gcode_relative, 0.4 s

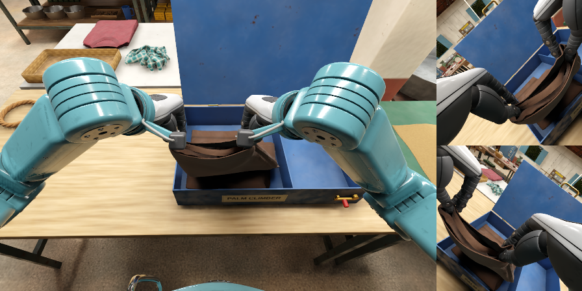R 382 -58 342, 3 18 -98, 99 12 6, 0, tips 15 38 125, 22 50 125, 6 51 126. L 388 81 339, 4 -8 -100, -98 19 -6, 0, tips 16 -36 124, 22 -49 125, 3 -47 122. Base. Head 0 52. Camera 109 0 674, 61 0 -79, 0 -100 0

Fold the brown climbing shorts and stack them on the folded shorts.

T1 G91 G1 X-0.2 Y-0.1 Z1.3
T2 G91 G1 X0.6 Y-0.1 Z1.7 A0.2 B0.1 C0.1 S0.0
